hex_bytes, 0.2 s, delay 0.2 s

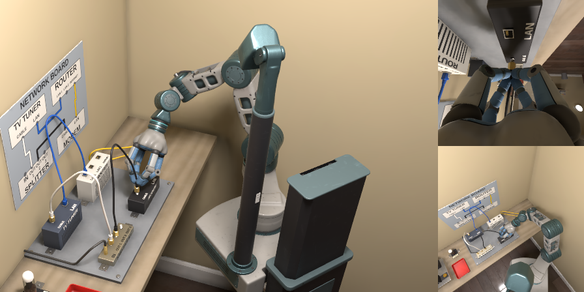R -165 1196 1372, -28 71 -65, 50 -46 -73, 7, tips 0 -14 158, 14 0 157, 0 12 156, -13 0 156. Base. Camera 1312, 4 61 79, 100 -7 0

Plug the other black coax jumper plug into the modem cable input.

80D7F6813800800800FFF800800800800800800800800800800800800800800800
